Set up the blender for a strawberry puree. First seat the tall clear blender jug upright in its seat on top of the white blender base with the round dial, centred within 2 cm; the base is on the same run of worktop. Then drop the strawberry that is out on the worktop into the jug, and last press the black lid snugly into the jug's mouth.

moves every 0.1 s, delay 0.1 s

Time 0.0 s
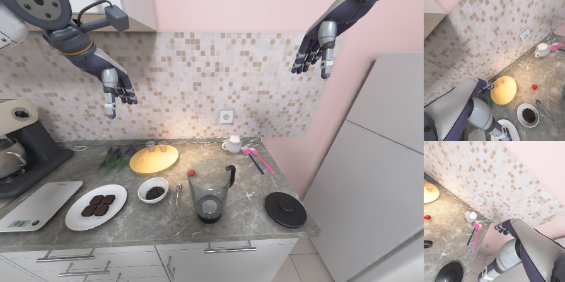C531 R562511354500600500495500600096t515488623i521606624m504606625r487607622l472604602e610512282 L440532347500600500505500400096t515512623i521394624m504394625r487393622l472396602e383525279 E497531

hold
B500503498
B500511494
B500523488
B500536482
B499547476
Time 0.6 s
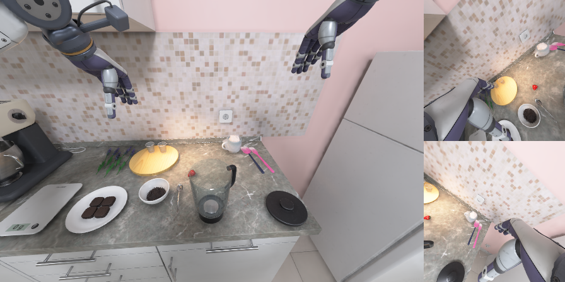C531 R562511354499600500495500600096t515488623i521606624m504606625r487607622l472604602e610512283 L440532347500600500505500400096t515512623i521394624m504394625r487393622l472396602e383525278 E497531

B498555472
B497560469
B496566466
B494568464
B491568464
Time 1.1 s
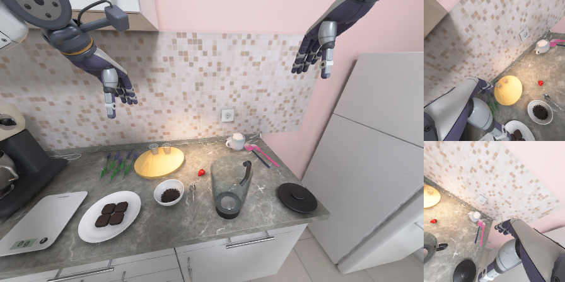C531 R562511354500600500495500600096t515488623i521606624m504606625r487607622l472604602e612512284 L440532347500600500505500400096t515512623i521394624m504394625r487393622l472396602e385525278 E497531

B490565465
B490561468
B489554471
B490545476
B492535481
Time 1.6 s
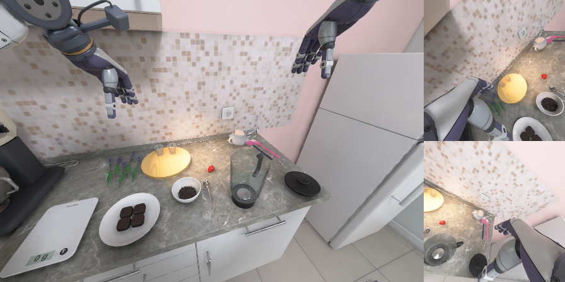C531 R562511354500600500495500600096t515488623i521606624m504606625r487607622l472604602e612512284 L440532347500600500505500400096t515512623i521394624m504394625r487393622l472396602e385525279 E497531

B493525487
B496513493
hold
hold
hold
